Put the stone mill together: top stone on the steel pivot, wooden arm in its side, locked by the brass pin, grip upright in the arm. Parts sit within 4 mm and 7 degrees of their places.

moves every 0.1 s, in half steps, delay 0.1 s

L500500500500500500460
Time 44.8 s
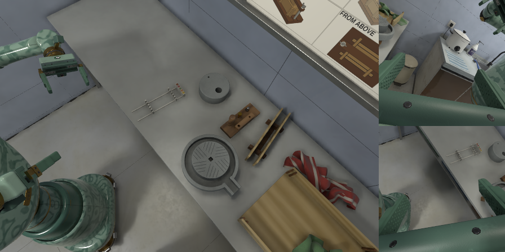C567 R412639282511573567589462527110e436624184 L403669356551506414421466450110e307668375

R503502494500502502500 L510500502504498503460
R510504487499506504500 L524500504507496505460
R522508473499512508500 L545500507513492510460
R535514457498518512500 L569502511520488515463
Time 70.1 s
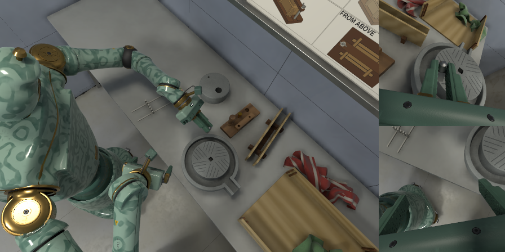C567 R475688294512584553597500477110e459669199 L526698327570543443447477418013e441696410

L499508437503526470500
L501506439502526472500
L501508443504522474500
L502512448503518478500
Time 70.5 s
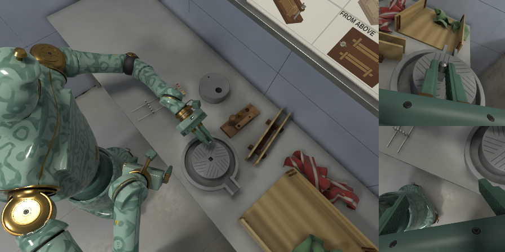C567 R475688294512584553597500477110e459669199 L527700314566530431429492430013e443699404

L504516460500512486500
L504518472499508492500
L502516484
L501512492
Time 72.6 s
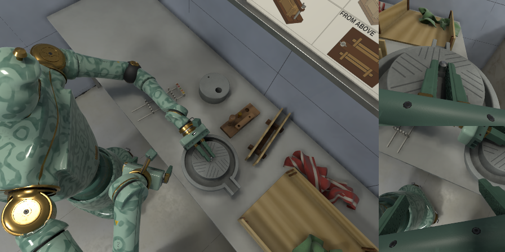C567 R476688294512584553597500477110e459669199 L529712305562525426424500435028e444702398

L500498500500500500540
L500498500500500500540
L500498500500500500540
L498500500500500500517
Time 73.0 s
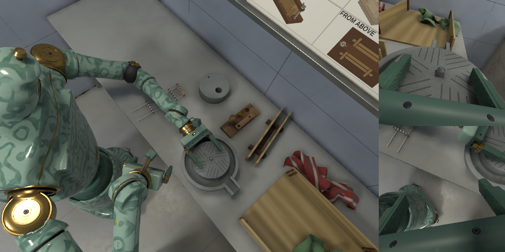C567 R476688294512584553597500477110e459669199 L529712305562525426424500435108e444702398

L498498500
L500494502e503494505
L500486502e505490507
L497474508502500500500e506482511
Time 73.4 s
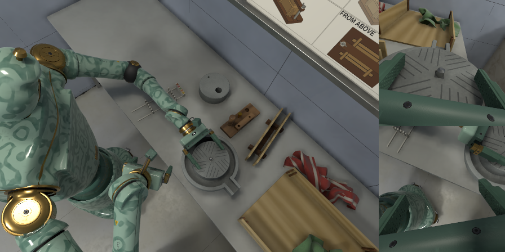C567 R476688294512584553597500477110e459669199 L529710305562525426424500435110e444701398

R500500502 L496464516506502503500e509470522
L496462540511506506500
R503500505 L492472566517510511500
R514504514 L490490590524514514500
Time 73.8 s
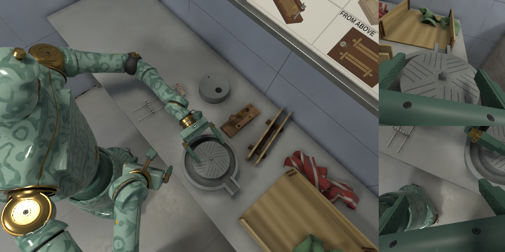C567 R476688295512584553597500477110e460669199 L528704314559534426421501438110e446691407

R526512528 L488508603528516516500
R543520547 L487522609530516517500
R559526562500498500500 L487528611530516517500
R570530569 L487534611528516516500
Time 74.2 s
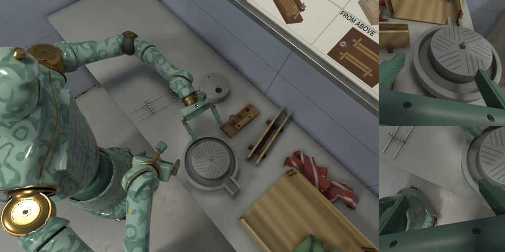C567 R485692304511584553597501478110e467672208 L525707337546555430415504447110e443678420

R572532574 L487536609528516518500
R573532576500500498500 L487538611530516519500
R575530576 L489538612530516517500
R575530576 L490536606528514516500
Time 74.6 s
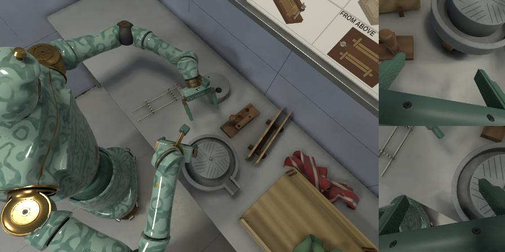C567 R501699321511584553598501478110e475675225 L523715361530573439409503458110e441672425

R574532574500498498500 L490532594524512516500
R574532574 L491524571519510511500
R575530576 L493516547513506506500
R572528572501500496500 L496508524508504503500
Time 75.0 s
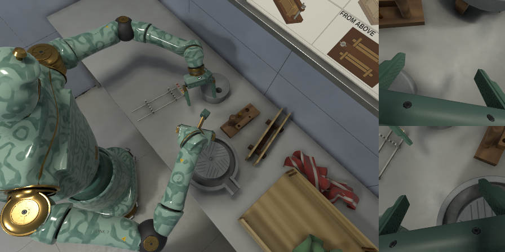C567 R517706337510584553598501480110e480675245 L521721376520583448407500464110e441669426

R565526565
R553522553
R537514536
R517506519 L498498500
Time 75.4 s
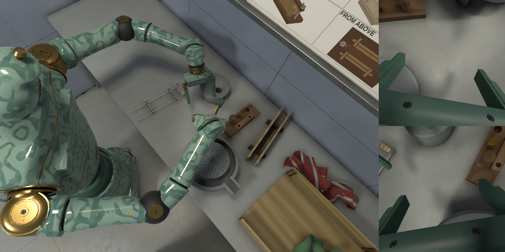C567 R529712349510584553598501480110e480674262 L521721377519584449406500465110e441668425

R505500505
hold
hold
hold
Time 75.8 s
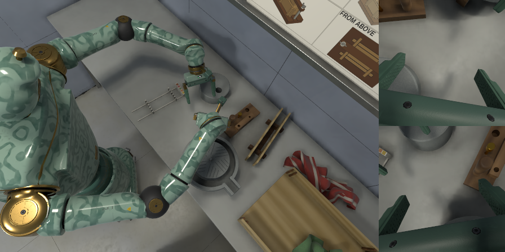C567 R529712350511584553598500480110e480674263 L521721378519584449406500465110e441668425

hold
R498496500
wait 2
R500498502
hold
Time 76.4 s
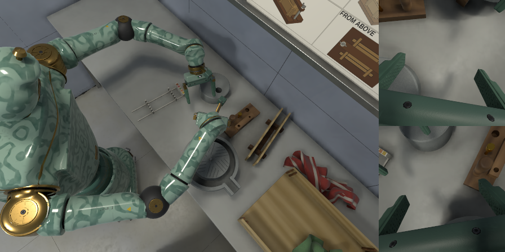C567 R529711350511584553598500480110e480674263 L521721377519584449406500465110e441668425

hold
B501503500
B504514500
B508529499
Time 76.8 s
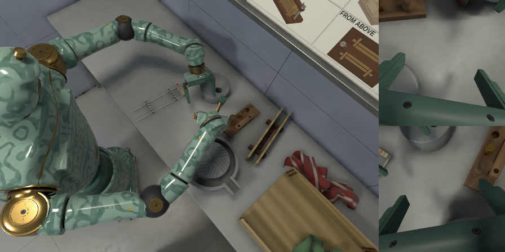C567 R530711352511584554598500480110e481674265 L521721379519584449406501465110e442668428

B512542498
B515550497
B516553497
B515551497
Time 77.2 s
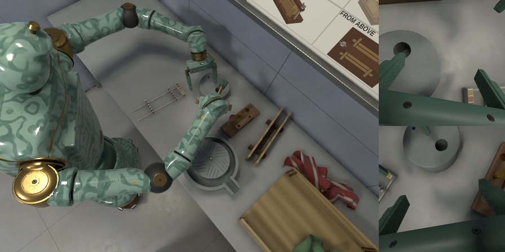C567 R533712372511584553598500479110e483674286 L525721400519584449406500466110e445668448

R498498498 B513545498
B509534499
B505520499
hold
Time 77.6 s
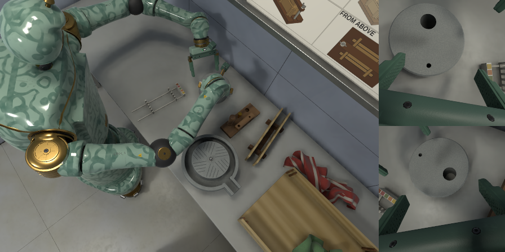C567 R534712387512584553598500479110e484674300 L527721415519584448406500466110e447668463

hold
hold
hold
hold
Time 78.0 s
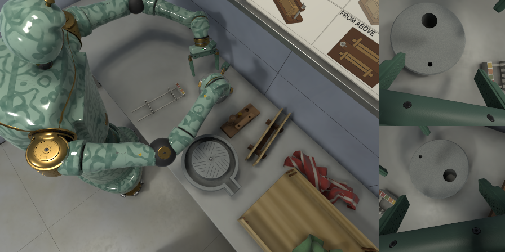C567 R535711387512584553598500479110e484674300 L527721415519584449406500466110e447668464

hold
hold
R498508500 L509504507
R496522499 L518510515
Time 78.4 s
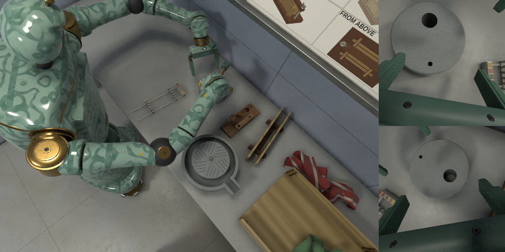C567 R534712387512584553598500479110e484674300 L527721415519584449406500466110e448669463

R494540499 L525522520
R492552499 L527534522
R492560499 L518550513500500500500
R494564499 L509562505
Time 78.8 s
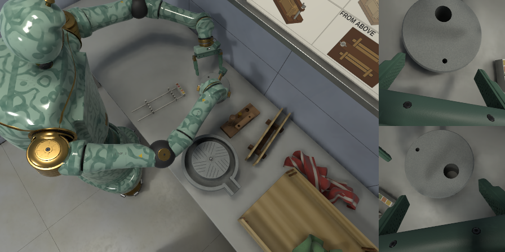C567 R533723387512584553598500479110e483680300 L533729419518584449406500467110e452672457

R498568500 L504562499500500500500
R498568500 L501556494
R500560502 L501536492
R499548506 L501518492
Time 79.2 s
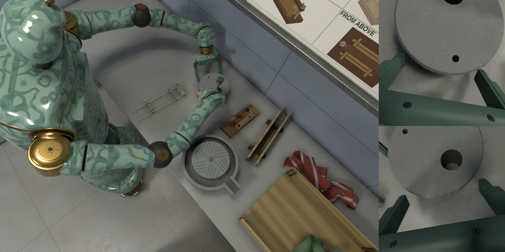C567 R533738387511584553598500479110e480687302 L533740419518584448406500467110e453678453

R499528508
R501514508
hold
hold
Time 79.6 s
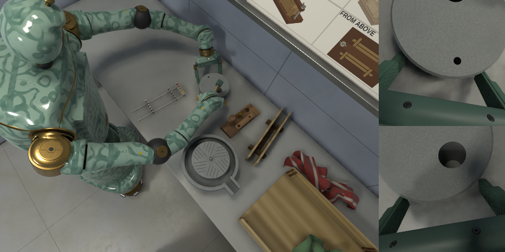C567 R533742389511584553598500479110e479688305 L534741418518584449406500467110e453678452

hold
R500498502 L499498496
R499498508 L500498490
R498498512 L498498486
R498498516 L497498479
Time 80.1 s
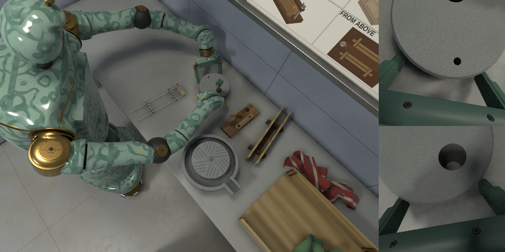C567 R534742389512584553598500478110e479688306 L534741418519584449406500466110e453678452

R497498522 L498498473
R498498526 L499500469
R498494528 L499494467
R497486530 L499486465
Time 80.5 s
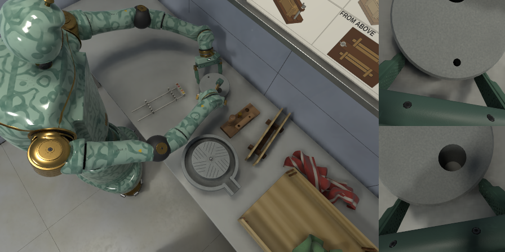C567 R534742389511585551598500478110e479687308 L534741418519585451406501465110e453678452

R497476530 L497476465
R495464530 L497464465
R494454529 L496456463
R492454529 L494456463
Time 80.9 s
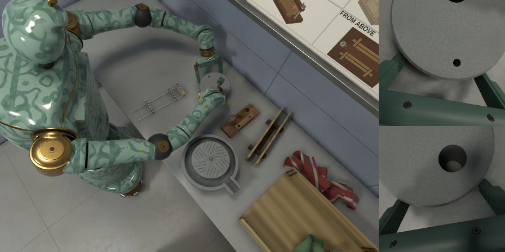C567 R534740390510586550598501479110e480685308 L534739418519586453406501465110e453676454

R492464529 L494468463
L494478463
hold
hold
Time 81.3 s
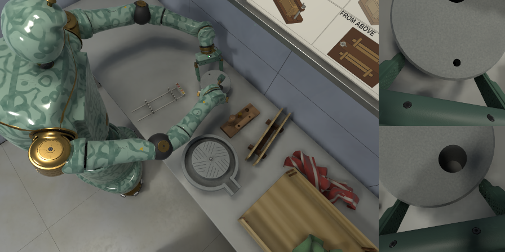C567 R534737390510586549598501479110e480683308 L534736418519586453407501464110e453674455

R492478529511500496495 L494482461490506498495
R488472526 L488478460
R480466525 L482470459
R470454524511500496500 L470460457
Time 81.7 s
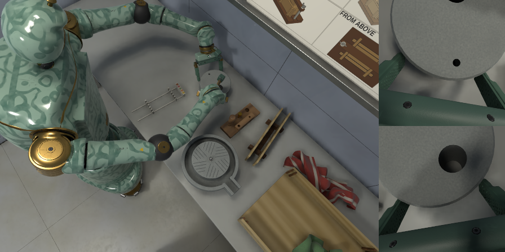C567 R533735389511586549597500478110e481683306 L533734418519586453407501464110e452674456

R460446520 L460450456
R453438519 L452442454
R449434517 L448438454
R445430516 L444436455
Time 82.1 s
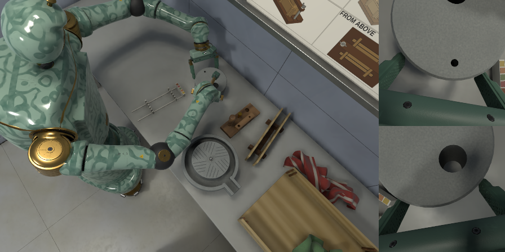C567 R525727387511586549597500477110e482682297 L525726415519586453407501463110e446669465

R445430514 L442438455
R445432514 L444438455
R448432512 L444438455
R448432512 L444438457492510497500
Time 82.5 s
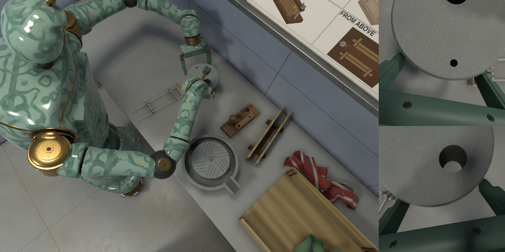C567 R515716385512586549597500476110e484678290 L515715413519586452407500462110e439665472

R448432512 L444438457
R448432512 L444438459
R448434510 L444440459
R454438511 L449444460
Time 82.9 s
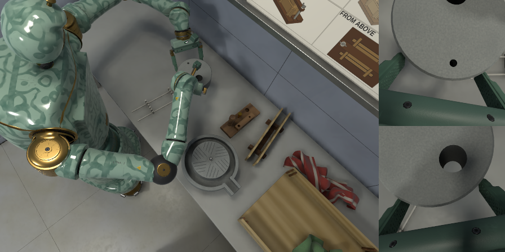C567 R505706382512586549597500476110e485673285 L504705410520586453408500462110e433660476

R460444512 L455452463
R469454516 L465462464
R477464517 L473472468
R487474520 L482480469
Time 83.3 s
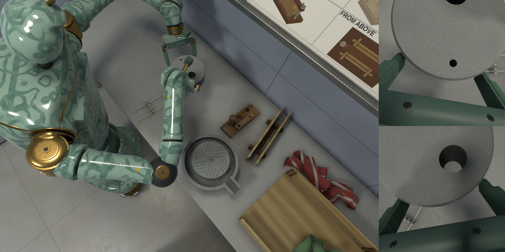C567 R499699380512587549597500476110e485670283 L498699408519586452408500462110e430658478

R493478521
hold
L490488472
hold
B502495494
B506486483
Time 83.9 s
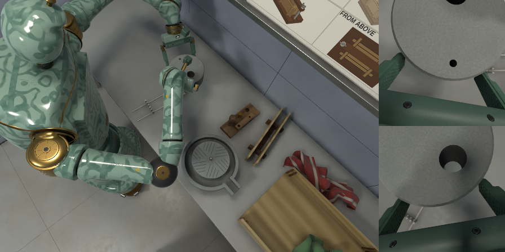C567 R498699380511587549597501476110e485669282 L498698408519586452408499462110e431658477

B510476471
B513466460
B516459452
B517455447
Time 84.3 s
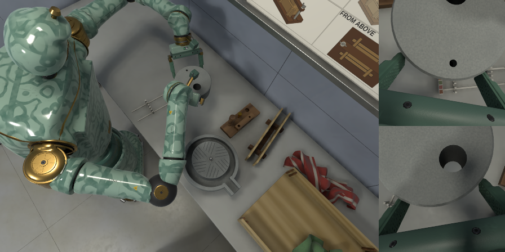C567 R507699357516587547594501467110e484669257 L510698385514586450404499471110e453658457

B517454446
B517454446
B516458450
B514463457
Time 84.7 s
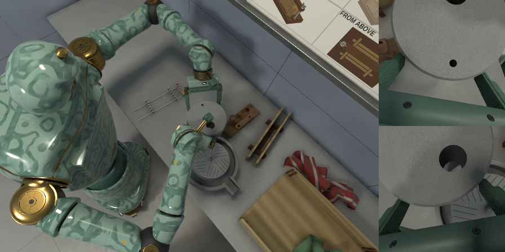C567 R517699316523586544588501452110e478669223 L524698343506586449401499487110e479658425

B512471466
B508481478
B503491490
hold
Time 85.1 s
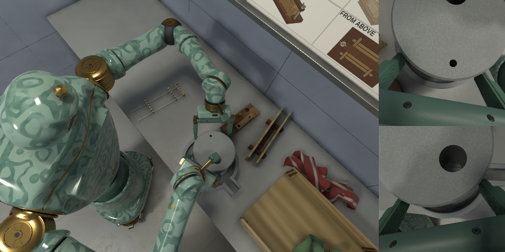C567 R519699293527586542583501444110e473670207 L529698319501586449400499496110e489658409

hold
hold
hold
hold
